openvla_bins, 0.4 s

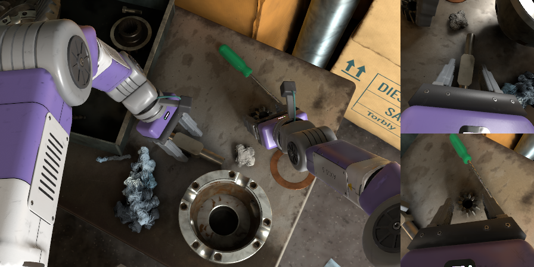R 140 -40 942, -24 -30 93, 93 -33 13, 68. L -27 22 916, 52 56 65, -47 82 -33, 55. Camera 881, 0 -38 -93

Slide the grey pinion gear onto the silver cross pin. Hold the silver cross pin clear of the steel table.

128 128 130 128 128 128 184 128 129 130 128 128 128 149
